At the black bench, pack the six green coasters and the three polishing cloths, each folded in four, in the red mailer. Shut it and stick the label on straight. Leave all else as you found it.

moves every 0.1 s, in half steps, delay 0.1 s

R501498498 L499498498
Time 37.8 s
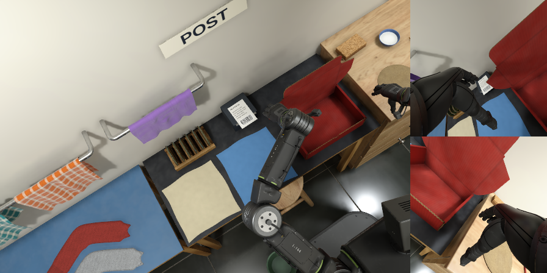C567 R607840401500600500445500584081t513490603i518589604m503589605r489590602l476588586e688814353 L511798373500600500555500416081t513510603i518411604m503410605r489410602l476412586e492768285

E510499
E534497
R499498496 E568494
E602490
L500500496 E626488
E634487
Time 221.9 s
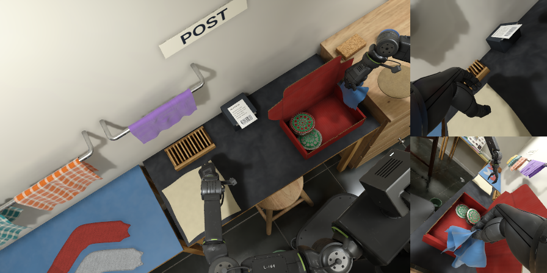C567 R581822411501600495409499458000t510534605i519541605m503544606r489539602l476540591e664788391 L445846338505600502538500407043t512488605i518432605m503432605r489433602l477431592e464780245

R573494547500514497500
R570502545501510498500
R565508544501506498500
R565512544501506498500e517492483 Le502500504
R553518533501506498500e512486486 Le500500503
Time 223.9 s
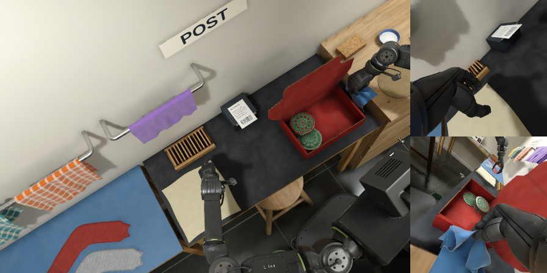C567 R585843414502600496409500460000t510534605i517542605m504544606r489539602l476540591e667791389 L445846339505600502538500407043t512488605i518432605m503432605r489433602l477431592e464780245

R486510488
hold
hold
hold
hold
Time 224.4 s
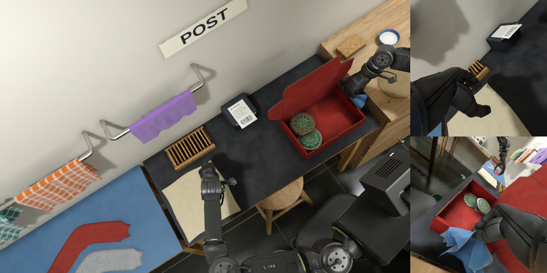C567 R583845412502600495409499458000t510534605i517542605m504544606r489539602l476540591e666792390 L445846338505600502538500407043t512488605i518432605m503432605r489433602l477431592e464780245

hold
hold
hold
hold
hold
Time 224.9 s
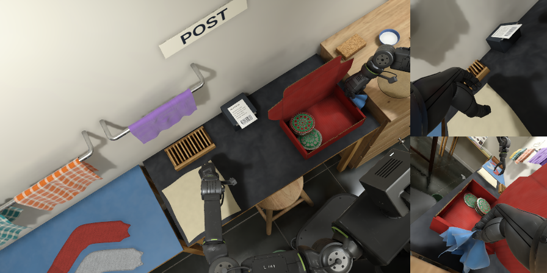C567 R583845412502600495409499458000t510534605i517542605m504544606r489539602l476540591e666792390 L445846338505600502538500407043t512488605i518432605m503432605r489433602l477431592e464780245

hold
hold
hold
hold
R494504495500498500500
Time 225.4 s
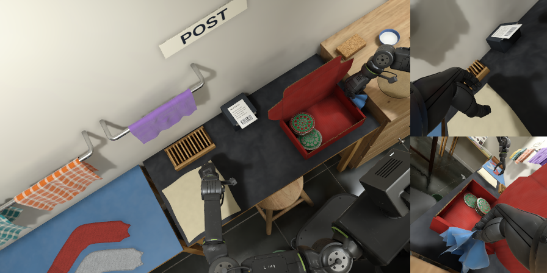C567 R583845412502600495409499458000t510534605i517542605m504544606r489539602l476540591e666792390 L445846339505600502538500407043t512488605i518432605m503432605r489433602l477431592e464780245

R488508490500496500500
R479516484500494500500
R475518481500494500500
R470522477500494500500
R468522475502494501500
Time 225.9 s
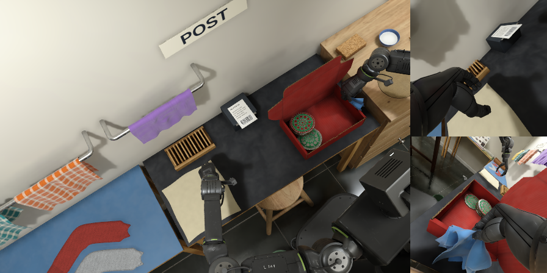C567 R579848410502600495411500455000t510534605i517542605m504544606r489539602l476540591e663793392 L445846339505600502538500407043t512488605i518432605m503432605r489433602l477431592e464780245

R467524474502492501500
R468524475500492500500
R467524477500494500500
R469522478500496500500
R469522478
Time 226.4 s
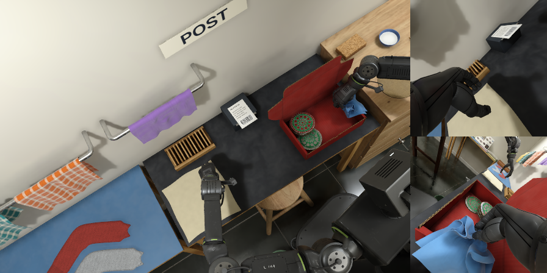C567 R572853405502600495413500450000t510534605i517542605m504544606r489539602l476540591e658795395 L445846338505600502538500407043t512488605i518432605m503432605r489433602l477431592e464780245

R470522477
R470522477
R471520478
R471520478
R473520479
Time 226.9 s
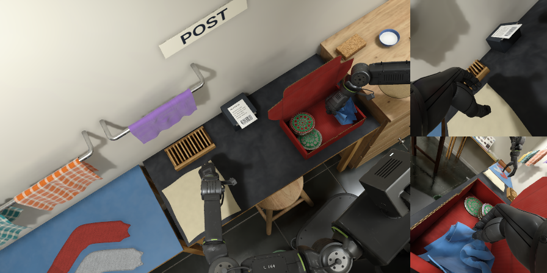C567 R566858401503600495414500450000t510534605i517542605m504544606r489539602l476540591e653798398 L445846338505600502538500407043t512488605i518432605m503432605r489433602l477431592e464780245

R473520479
R473520479
R475520481e474504512
R476520482e475506510
R479518484
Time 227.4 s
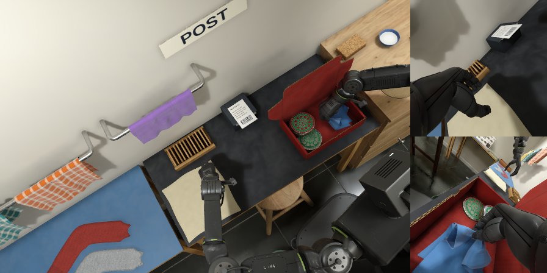C567 R559863397502600495414500450000t510534605i517542605m504544606r489539602l476540591e648800401 L445846338505600502538500407043t512488605i518432605m503432605r489433602l477431592e464780245

R482516484
R486512488
R489510491
hold
R498502496
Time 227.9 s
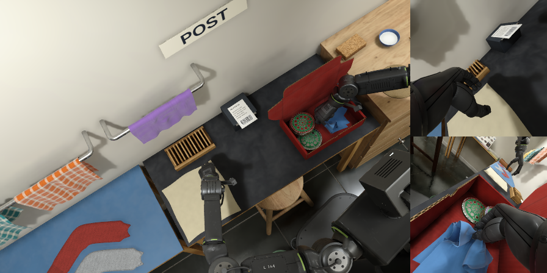C567 R555866394502600495414500450000t510534605i517542605m504544606r489539602l476540591e644802402 L445846338505600502538500407043t512488605i518432605m503432605r489433602l477431592e464780245

hold
hold
hold
R507486504
R516474509
R527458515
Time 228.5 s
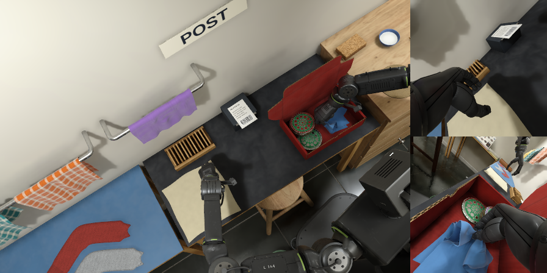C567 R556865394502600495413500450000t510534605i517542605m504544606r489539602l476540591e644802402 L445846338505600502538500407043t512488605i518432605m503432605r489433602l477431592e464780245

R534450519
R536440523
R534436522t504517494i500490496
R524430515t504519493i500489495m500493497
R516424509t504522492i499488495
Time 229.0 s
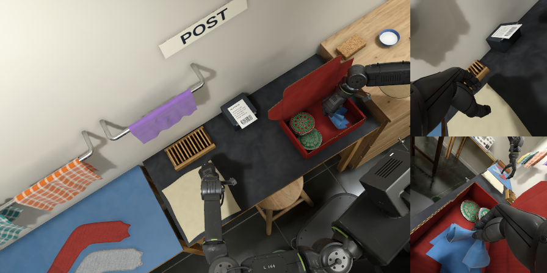C567 R562854399502600496413499450000t510534605i518541605m504544606r489539602l476540591e651798399 L445846338505600502538500407043t512488605i518432605m503432605r489433602l477431592e464780245

R506412502t504524490i496488494m500492496
R501402498t505525489i495489495
R500398497t505525488i494489494m502491495
R498400496i496487494
R497414495
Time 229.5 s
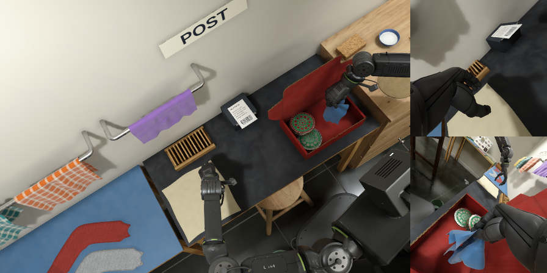C567 R563836399502600496413500450000t509536605i519540605m502545607r489539602l476540591e653793398 L445846338505600502538500407043t512488605i518432605m503432605r489433602l477431592e464780245

R494430492m500490495e486482509
R482452487500502500500t506525489e478486513
R467468477500504500500t505518493i499490495m500492496e470490516
R445480460500506500500t505513496i500493497m501493497e451494523
R422484446500506500500e431492528 Le500498503
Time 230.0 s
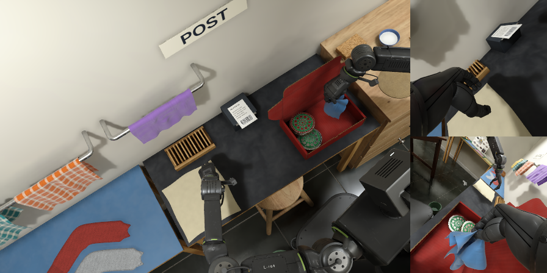C567 R559822397502600496413500451000t508536605i517541605m502546607r489539602l476540591e650790400 L445846338505600502538500407043t512488605i518432605m503432605r489433602l477431592e464780245

R403488432500506500500i499492497
R393490425500508500500
R390490423499508502500t505516494i498491496m501492496
R391494424500508503500t506519493i498489495m501491496
R396498428t506521492e385488511
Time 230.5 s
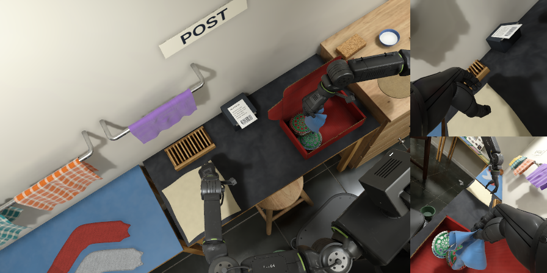C567 R538819383503600495410501456000t509536605i519540605m503546607r489539602l476540591e631788407 L445846339505600502538500407043t512488605i518432605m503432605r489433602l477431592e464780245

R402502433t506523490i497488494m501490495e388488504
R403506437t506525489i496487494e389492497
R404508440e390492489
R401512440
R401516443
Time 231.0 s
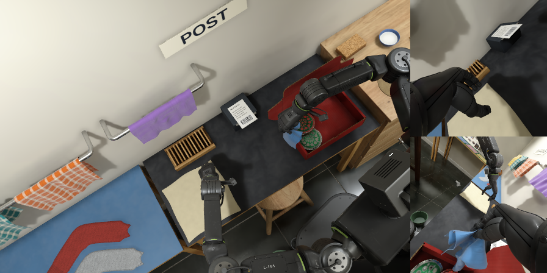C567 R516820369503600495410500457000t509536605i520540605m504546607r489539602l476540591e607786408 L445846338505600502538500407043t512488605i518432605m503432605r489433602l477431592e464780245

R404520446i496487494
R409522450
R415522455
R422522459
R428526464e429508463
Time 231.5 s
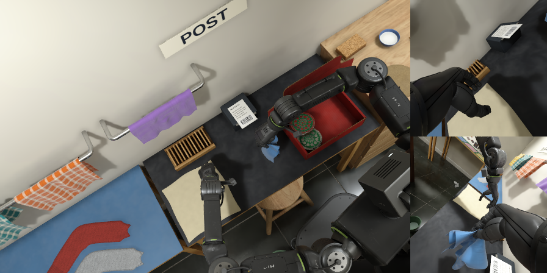C567 R495825358503600495410501457000t509536605i518540605m504546607r489539602l476540591e584787402 L445846338505600502538500407043t512488605i518432605m503432605r489433602l477431592e464780245

R435530468
R444532476
R455530479
R463524484
R474518488
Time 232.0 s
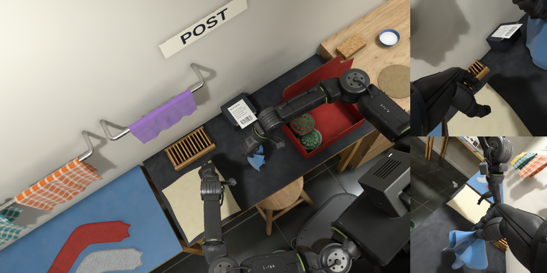C567 R482831352502600495410500457000t509536605i518540605m504546607r489539602l476540591e571789394 L445846338505600502538500407043t512488605i518432605m503432605r489433602l477431592e464780245

R485510493
Rt505518493i498490496m500491496
R500500500t505512496i499493497m500493497
hold
Rt506513496i500492497
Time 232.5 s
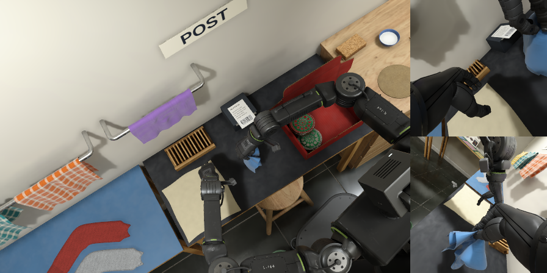C567 R479833351502600496410500457000t508535605i517540605m504546607r489539602l476540591e568791392 L445846338505600502538500407043t512488605i518432605m503432605r489433602l477431592e464780245

hold
hold
hold
hold
hold
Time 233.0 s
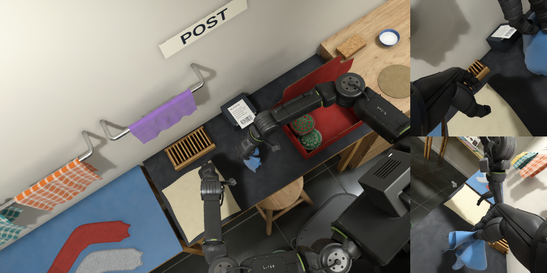C567 R479833351502600496410500457000t508535605i517540605m504546607r489539602l476540591e568791392 L445846338505600502538500407043t512488605i518432605m503432605r489433602l477431592e464780245

hold
hold
hold
hold
hold
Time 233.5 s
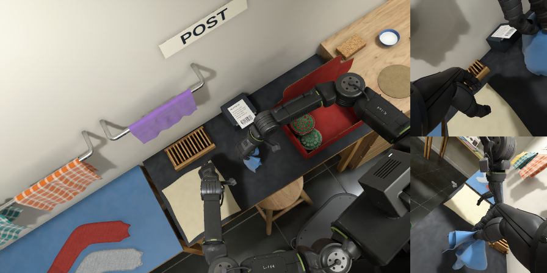C567 R479833351502600496410500457000t508535605i517540605m504546607r489539602l476540591e568791392 L445846338505600502538500407043t512488605i518432605m503432605r489433602l477431592e464780245

hold
hold
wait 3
R503496500500504500500 L505496497505496497500
R504494501500510500500 L509494492509492492500i500501500m500501500
R507490501500514500500 L513492488515488486500
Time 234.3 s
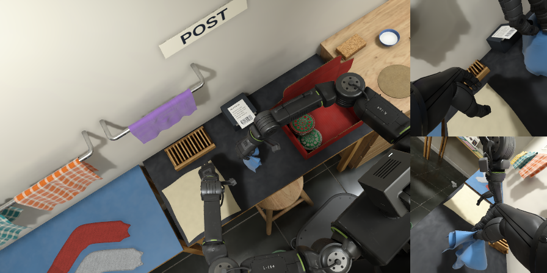C567 R479833351502600495409500458000t508535605i517540605m504546607r489539602l476540591e568791392 L445846338506600504539501408043t512488605i518432605m503432605r489433602l477431592e464780245

R507488501500518500500 L519492484519488482500t500499500m499500500r500501500l500501500
R507486501500520500500 L520492483521486479500m500501500
R507486504500522500500 L521490481522484477500m500501500l500501500
R507486504500524500500 L523490480524484476500i500501500
R507488504500524500500 L523490480525484477500r500501500l500501500
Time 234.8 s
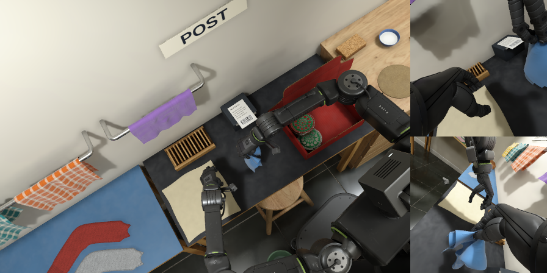C567 R479831351501600495404500472000t508535605i517540605m504546607r489539602l476540591e569788393 L449844335519596519549507413042t512488605i518433605m503434605r489433602l477432592e466783237

R507486504500524500500 L523490480525484477500t501495500i500503500m500501500
R509486502500524500500 L523490480524482476500t500498500i500501500r500501500l500501500
R509486502500524500500e503476500 L524492481524482476500t500495500i500503500m500502500
R509486502500522500500 L524492481524484476500t500500499i500501500m501500500r500501500l500501500
R506486502500522500500 L524494484525484477500t500501500m500501500
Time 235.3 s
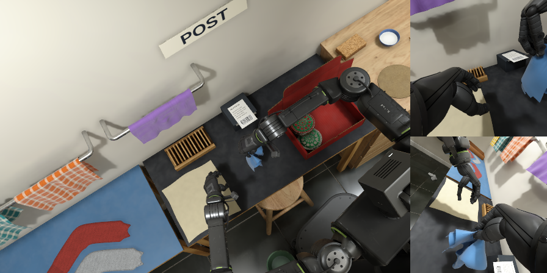C567 R480828352500600495401500490000t508535605i517540605m504546607r489539602l476540591e570784393 L453842332532587539561513422035t513484605i518436605m503435605r489434602l477433592e470788226

R506488502500522500500 L523494486525484477500r500501500l500501500
R506486502500524500500 L523496488524484476500t500501500r500501500
R507486504502524501500 L522498490524484476500r500501500l500501500
R509486502500524500500 L522500493522484477500t500499500m500501500
R507486501500522500500 L522500496524484478500i500501500m500500501r500501500l500501500
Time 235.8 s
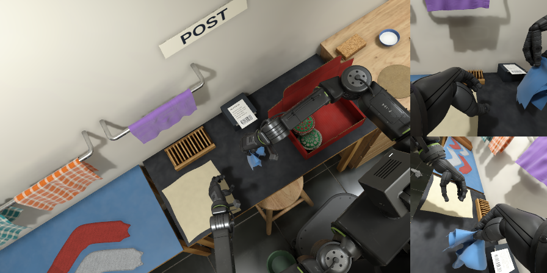C567 R481825353499600495400500507000t508535605i517540605m504546607r489539602l476540591e570780393 L458841329540571558573514433036t513485604i518436605m503436605r489436602l477434592e473791219

R504486501500520500500 L523500501520486480500t500495500i500503500m500501500
R504488501500516500500 L521502503519488482500t500499500i500501500
R504490501500514500500e495492496 L522502506516490485500
R504494501500510500500e495490496 L516502503512492489500t500502500i500499500
hold
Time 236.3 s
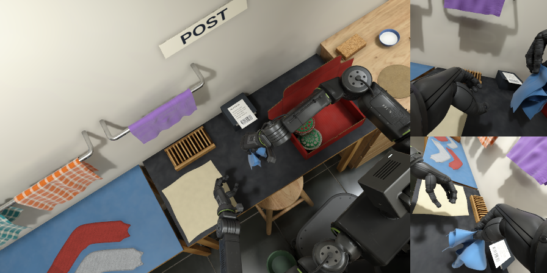C567 R482823353499600495402500520000t508535605i517541605m504546607r489539602l476540591e570779392 L462841330543557570580512442033t513483604i518438605m503437605r489436602l477435592e476796216

Re496498499 Le505516497
L503500500501498498500
R503498500 Le507520495
hold
Le505518497
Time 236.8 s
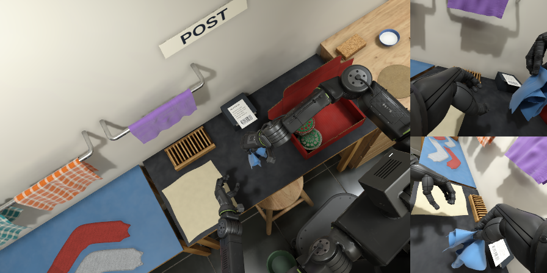C567 R482823353499600495402500522000t508535605i517541605m504546607r489539602l476540591e570777392 L462841330543554572582511443034t513484604i518437605m503437605r489436602l477435592e476798215

Le507524495
Le508526494
Le510532495
R504496501502504501500 L507498501503498500500r500501500e514540493
R504492501500510500500 L519500506509494492500e521560494
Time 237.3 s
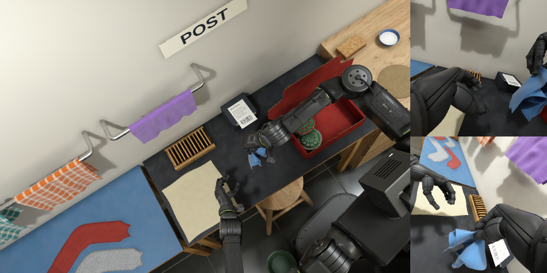C567 R482823353499600495402500522000t508535605i517541605m504546607r489539602l476540591e570777392 L462841330543554572582511443034t513484604i518437605m503437605r489436602l477435592e478802214

R504488501500518500500 L529502509517488483500t500499500l500501500
R506486500500522500500 L535504512524484478500m500501500
R506486500500524500500 L535504512525482477500
R507486501500524500500 L536504513525482477500i500501500
R506486502500522500500e493472486 L538504514522484477500
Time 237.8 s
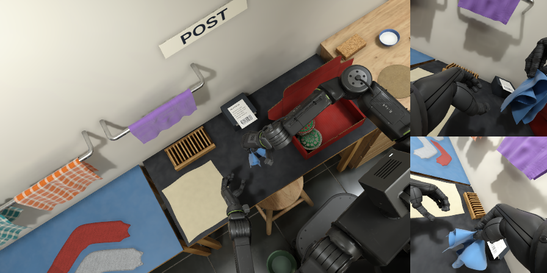C567 R482821353498600495406500535000t508535605i517541605m504546607r489539602l476540591e569775391 L468841332541538583588507453033t513484604i518437605m503438605r489437602l476436592e486821213

R506486502502520501500e495466485 L535504515521486479500r500501500
R506488502502518501500e497462485 L531504513519486482500
R504490501500514500500e496470486 L523502510516490485500
R504492501500512500500e493478486 L518502507512492489500
Re497486492
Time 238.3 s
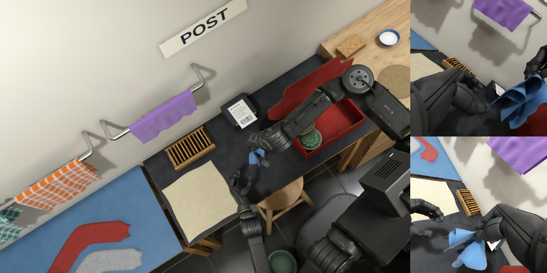C567 R483818354497600495412500548000t508535605i517541605m504546607r489539602l476540591e568769388 L474842335537520591593500462033t513483604i518438605m503438605r489438602l476436592e501841216

L507500501
hold
hold
hold
hold
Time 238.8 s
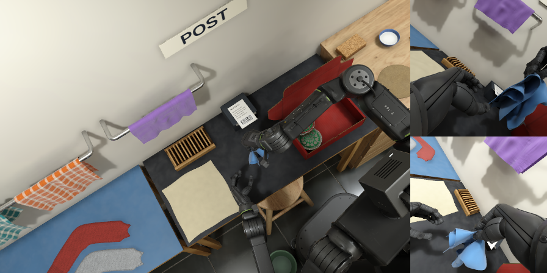C567 R483818354497600496413500550000t508535605i517541605m504546607r489539602l476540591e568767387 L475842336536518592593499464033t513483604i518438605m503438605r489438602l476436592e504844217

hold
hold
hold
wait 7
L505498507t500499500i500501500l500501500
L508498515t500498500m500502500r500501500l500502500
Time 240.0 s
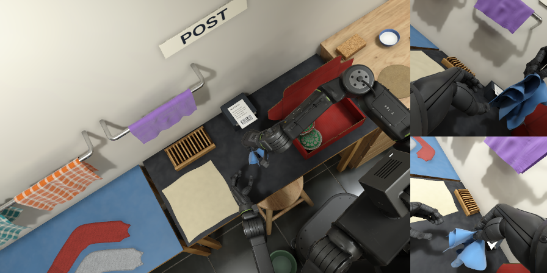C567 R483818354497600496413500550000t508535605i517541605m504546607r489539602l476540591e568767387 L475842336536518592593499463033t513483604i518438605m503438605r489438602l476436592e504844217

L513500525t500495500i500503500m500501500
L515500529t500498500i500501500m500502500r500501500
L517502533t500496500i500503500r500501500
L517502533t500501500i500501500m500499500r500501500l500501500
L517502533t500501500m500501500r500501500e519534543
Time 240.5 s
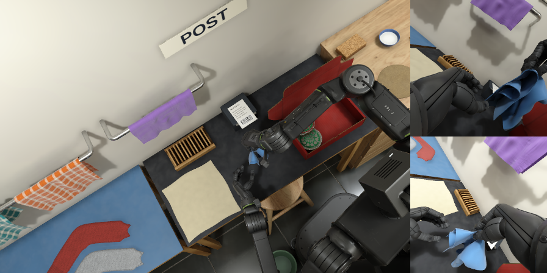C567 R483818354497600496413500550000t508535605i517541605m504546607r489539602l476540591e568767387 L477842341536518592593499463026t513479604i518442605m503440605r489440602l476438592e505849222

L517500533t500501500r500501500e523536544
L513500527e521530540
L511500520e513520527
Le505510515
hold
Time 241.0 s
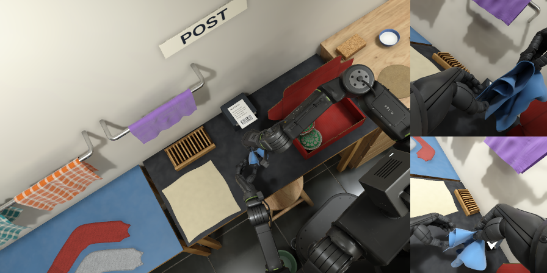C567 R483818354497600496413500550000t508535605i517541605m504546607r489539602l476540591e568767387 L479843347536518592593499463026t513480605i518442605m503441605r489441602l476438592e509855230

hold
L503498500t500497500i500503500m500502500r500503500l501503500
Lt500495500i500505500m500505500r500505500l501505500
Lt500495500i500505500r500505500l500505500
Lt500498500i500502500m500502500r500504500l500505500
Lt500494499i500503499m500501500l500503500
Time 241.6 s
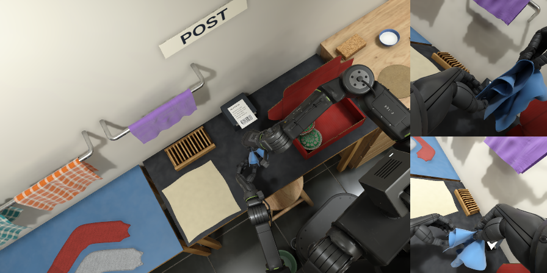C567 R483818354497600496413500550000t508535605i517541605m504546607r489539602l476540591e568767387 L479843348536518592593499463018t513476605i518446605m503445605r489445602l477443592e510856231

Lt500499500i500501500m500502500
Lt500495498i500503499
Lt501488496i500507498m500504499
Lt500499500i500501500m500501500r500503500l500503500
Lt500497500i500501500m500501500r500505500l500505500
Lt499504502i500500501m500504500
